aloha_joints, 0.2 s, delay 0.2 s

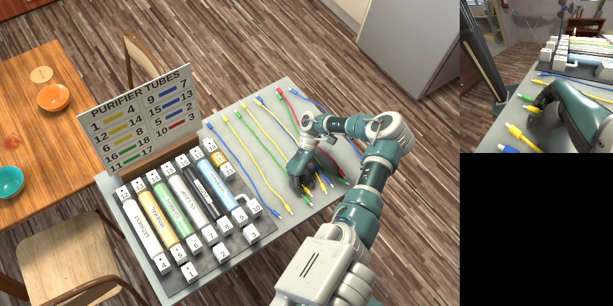R joints 49 92 -95 78 -35 81 89, 210 -458 815, -53 26 -81, 44 90 0, 11, tips 15 28 124, 16 65 125, 6 44 74, -10 40 66, -21 39 59. Torso joints 690. Base. Camera 132 190 2092, 25 -43 -87, -87 -49 -1
[0.856, 1.610, -1.652, 1.360, -0.612, 1.412, 1.551, 0.12, 0.015, 0.028, 0.124, 0.016, 0.065, 0.125, 0.006, 0.044, 0.074, -0.010, 0.040, 0.066, -0.021, 0.039, 0.059, 0.690, 0.000, 0.000, 0.000]

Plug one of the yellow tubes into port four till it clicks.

[0.854, 1.609, -1.654, 1.359, -0.615, 1.409, 1.550, 0.13, 0.015, 0.028, 0.124, 0.014, 0.067, 0.125, 0.006, 0.044, 0.075, -0.010, 0.040, 0.065, -0.021, 0.039, 0.060, 0.690, 0.000, 0.000, 0.000]
